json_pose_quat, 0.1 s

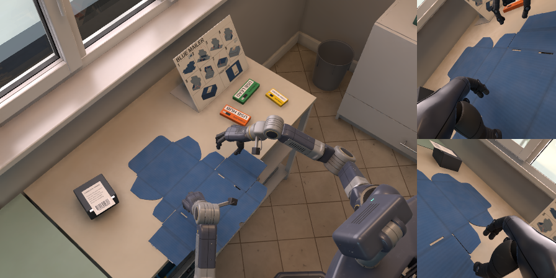R 645 -157 60, 15 15 -98, 90 40 20, 55, tips 16 14 125, 23 84 126, 6 84 125, -10 40 64, -21 39 58. L 549 108 41, -2 3 -100, -91 41 3, 72, tips 15 -4 125, 24 -90 125, 6 -92 125, -10 -40 66, -21 -39 59. Base. Camera 86 558 1458, 38 -41 -83, -72 -69 1
{"right": {"position": [0.645, -0.157, 0.060], "rotation": [0.022, 0.540, 0.835, 0.103], "gripper": 0.055, "thumb": [0.016, 0.014, 0.125], "index": [0.023, 0.084, 0.126], "middle": [0.006, 0.084, 0.125], "ring": [-0.010, 0.040, 0.064], "little": [-0.021, 0.039, 0.058]}, "left": {"position": [0.549, 0.108, 0.041], "rotation": [0.001, 0.542, -0.840, -0.016], "gripper": 0.072, "thumb": [0.015, -0.004, 0.125], "index": [0.024, -0.090, 0.125], "middle": [0.006, -0.092, 0.125], "ring": [-0.010, -0.040, 0.066], "little": [-0.021, -0.039, 0.059]}, "base": [0.000, 0.000, 0.000]}

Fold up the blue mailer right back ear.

{"right": {"position": [0.657, -0.154, 0.062], "rotation": [0.033, 0.487, 0.859, 0.157], "gripper": 0.064, "thumb": [0.015, 0.006, 0.125], "index": [0.023, 0.086, 0.126], "middle": [0.006, 0.087, 0.126], "ring": [-0.010, 0.040, 0.067], "little": [-0.021, 0.039, 0.060]}, "left": {"position": [0.538, 0.074, 0.031], "rotation": [-0.002, 0.494, -0.870, -0.003], "gripper": 0.070, "thumb": [0.015, -0.003, 0.125], "index": [0.024, -0.089, 0.125], "middle": [0.006, -0.091, 0.125], "ring": [-0.010, -0.040, 0.067], "little": [-0.021, -0.039, 0.060]}}
